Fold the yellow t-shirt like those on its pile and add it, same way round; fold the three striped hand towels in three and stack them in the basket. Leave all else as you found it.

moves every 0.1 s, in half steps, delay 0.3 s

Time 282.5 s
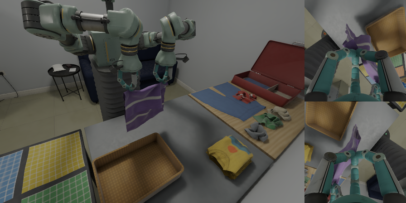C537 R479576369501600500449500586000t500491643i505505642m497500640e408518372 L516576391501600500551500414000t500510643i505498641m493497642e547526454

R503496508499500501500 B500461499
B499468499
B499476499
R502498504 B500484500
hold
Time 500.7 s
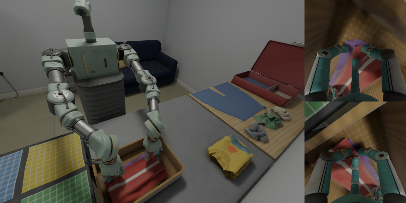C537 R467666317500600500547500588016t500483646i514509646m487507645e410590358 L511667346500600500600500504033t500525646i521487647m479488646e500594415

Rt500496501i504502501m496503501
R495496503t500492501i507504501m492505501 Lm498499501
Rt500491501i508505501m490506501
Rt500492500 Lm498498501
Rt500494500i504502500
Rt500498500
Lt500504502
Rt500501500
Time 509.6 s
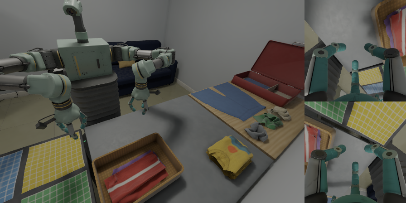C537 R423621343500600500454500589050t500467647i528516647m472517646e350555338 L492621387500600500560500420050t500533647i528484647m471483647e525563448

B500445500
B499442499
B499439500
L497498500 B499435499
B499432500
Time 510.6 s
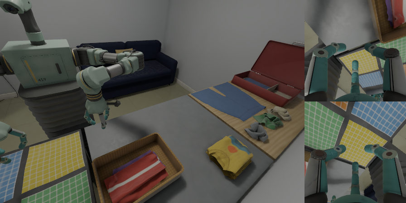C537 R373621313500600500455500589050t500467647i528516647m472517646e302555309 L443621357500600500560500420050t500533647i528484647m471483647e477563419

B499421500
B499420499
B498420500
B498420499
B499421500
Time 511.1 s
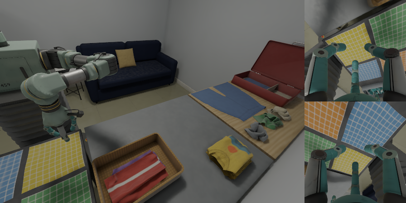C537 R340621293500600500455500589050t500467647i528516647m472517646e270555290 L410621337500600500560500420050t500533647i528484647m471483647e445563399

B499421499
B499422500
B498423499
B499425499
B499426499
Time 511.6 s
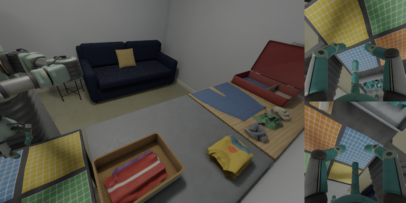C537 R306621273500600500455500589050t500467647i528516647m472517646e236555270 L376621317500600500560500420050t500533647i528484647m471483647e411563378

B499428500
B498431500
B499434500
B499437499
B499440500
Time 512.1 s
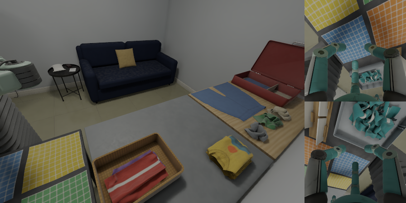C537 R274621254500600500455500589050t500467647i528516647m472517646e204555250 L344621297500600500560500420050t500533647i528484647m471483647e379563359

B499443500
B499447500
B499451499
B499456499
B500459500
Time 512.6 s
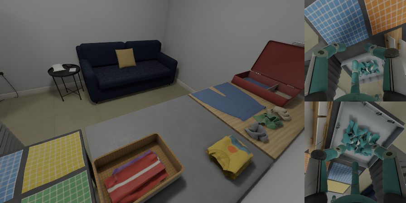C537 R247621238500600500455500589050t500467647i528516647m472517646e177555235 L318621281500600500560500420050t500533647i528484647m471483647e353563343

B500464500
B499468500
B499474500
B499478500
B500483500
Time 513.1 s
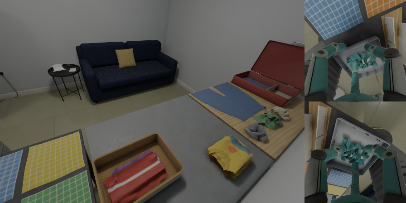C537 R229621226500600500455500589050t500467647i528516647m472517646e158555223 L299621270500600500560500420050t500533647i528484647m471483647e334563331

B500488500
B500494500
hold
hold
hold
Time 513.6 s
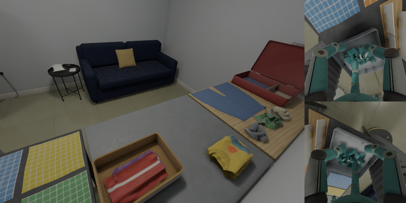C537 R219621221501600500455500589050t500467647i528516647m472517646e150555218 L290621265500600500560500420050t500533647i528484647m471483647e325563326

hold
hold
hold
R505514515501494496500t500505500i495497500m504498500 L486514501497502503500t500494500i496503500m505503500
R513532530504488493500 L473532500496502504500
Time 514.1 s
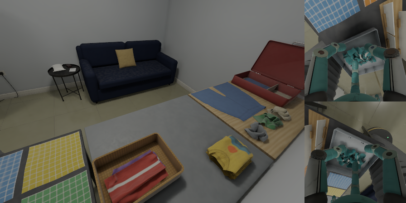C537 R220621221500600500455500589050t500467647i528516647m472517646e149555218 L290621265500600500560500420050t500533647i528484647m471483647e325563326

R520548544504484490500t500505500m504498500 L462548501495504509500t500494500i496502500m505503500
R523554550505482488500t500505500i495497500m504497500 L455554500495504509500t500496499i496502499m505503498
R524556551505480488500t500505500m504497500 L453554499494504510500t500489496i487507495m514508494
R524556551505480488500 L452554500492504509500t500499500i498501500m501501500
R523556550503480487500t500507497i491495496m508495497 L455554500492504509500t500502501m498499501
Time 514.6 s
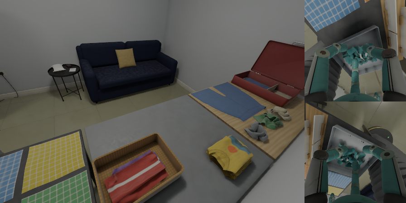C537 R221625224503600501452500587041t500472647i524514647m475515646e149558217 L287625264498600498559500419040t500527647i525486647m475486647e325566325

R523556550505480486500t500501500i499500500m501499500 L455554500492504509500
R523554550505480486500 L455554500494504510500
R524554551506480487500 L453554499494504510500
R524554551505480488500m499501501 L453556499494504510500
R524556551505480488500i501500500 L453556499495504509500
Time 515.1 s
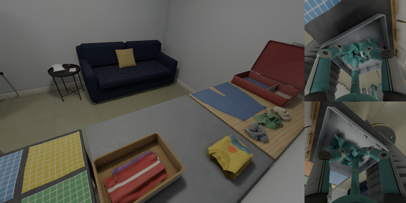C537 R226636233510599505441502581025t500479645i517510645m482510645e152567216 L278635264492600494557500418033t500525647i521488646m479488646e325575324

R523556550505482488500 L455556500494504510500
R521554548505482488500 L456552501493504507500
R516538536504486490500 L467538501495502506500
hold
R502508510
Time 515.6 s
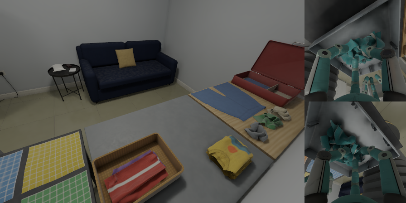C537 R231647243517598510431504572031t500477647i520512647m480512647e155577216 L269646263485599491554500416035t500526647i522487646m478487646e323585322

L496500502
hold
hold
hold
hold
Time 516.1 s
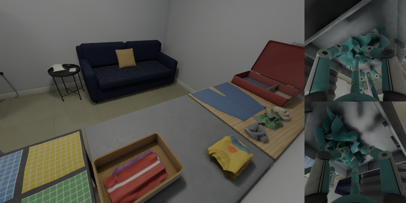C537 R233652247520597513427506568031t500477647i520512647m480512647e156582216 L265651263483598489554500416035t500526647i522487646m478487646e323590321

hold
R499498499
hold
hold
L500498500
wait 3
R500500503 L499500501
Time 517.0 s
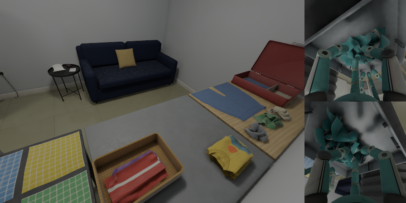C537 R233652247520597513427506568031t500477647i520512647m480512647e156582216 L265652263483598489554500416035t500526647i522487646m478487646e323590321

R500504503 L497504503
R500510503 L497510503
R500512503 L497514503
R500514503 L499514501
R500512503 L497514500
R500514503 L497514500
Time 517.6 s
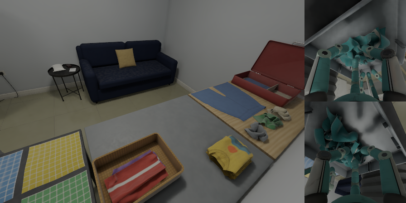C537 R233653247520597513427506568031t500477647i520512647m480512647e156583216 L265652263483598489554500416035t500526647i522487646m478487646e322591321

R500512503 L497514500
R502514504 L497514500
R502514504 L497514503
R502514504 L497514503
R500514503 L497514503
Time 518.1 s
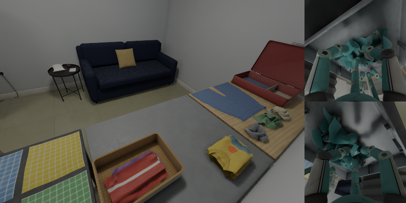C537 R233656247520597513427506568031t500477647i520512647m480512647e157585216 L265655263483598489554500416035t500526647i522487646m478487646e322593321

R500512503 L497514500
R500514503 L497514500
R500514503 L497514500
R500514503 L497514500
R500514503 L497514500
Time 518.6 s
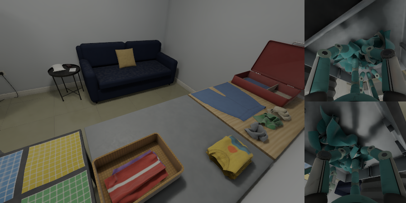C537 R234659247520597513427506568031t500477647i520512647m480512647e157587217 L265659263483598489554500416035t500526647i522487646m478487646e322595321

R501512501 L497514500
R501512501 L496512502
R501512501 L497512503
R500514503 L497512503
R500514503 L499514501
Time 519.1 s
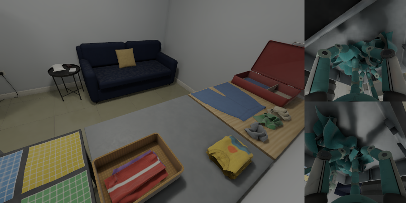C537 R234662247520597513427506568031t500477647i520512647m480512647e158589217 L264662262483598489554500416035t500526647i522487646m478487646e321597321

R500512503 L497512500
L497508500
L497504500499500501500
L499500501
hold
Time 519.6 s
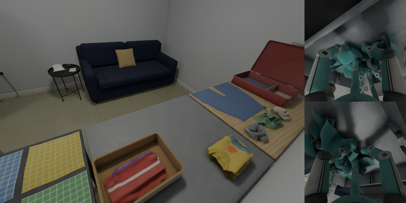C537 R235665247520597513427506568031t500477647i520512647m480512647e158591217 L264665262483598489554500416035t500526647i522487646m478487646e320598321

hold
Rt500503500i498499500m502499500 Lt500497500i498501500m502501500
Rt500505500i496498500m504497500 Lt500494500i496502500m504502500
Rt500505500m504497500
Rt500505500i496498500m505497500 Lt500494500i496502500m504502500
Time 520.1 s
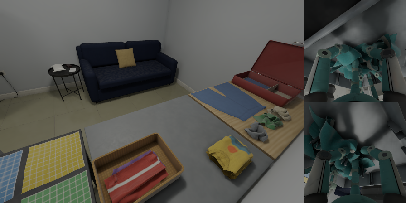C537 R235666247520597513427506568031t500477647i520512647m480512647e158591217 L264665262482598489554500416035t500526647i522487646m478487646e320599322

Rt500505500i496497500m505498500 Lt500495500i496502500m504502500
Rt500505500i496497500m505498500 Lt500495500i496502500m504502500
Rt500505500i495497500m505497500 Lt500495500i496502500m504502500
Rt500505500i495498500m505497500 Lt500495500i496503500m504502500
Rt500505500i495498500m505497500 Lt500495500i496503500m504502500
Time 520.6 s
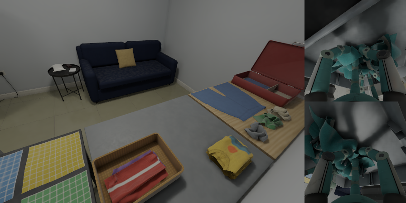C537 R235666247520597513427506568017t500485647i515509647m485508647e158591217 L264665262482598489554500416022t500517647i517490647m483490646e320599322

Rt500506500i495497500m506497500 Lt500494500i496503500m504503500
Rt500506499i494496499m506496499 Lt500494500i495503500m504503500
Rt500506499i494496499m507496498 Lt500494500i495503500m504503500
Rt500507499i493496499m508495498 Lt500494500i495503500m505503500
Rt500504498i494496497m507495496 Lt500493499i495503499m505503499
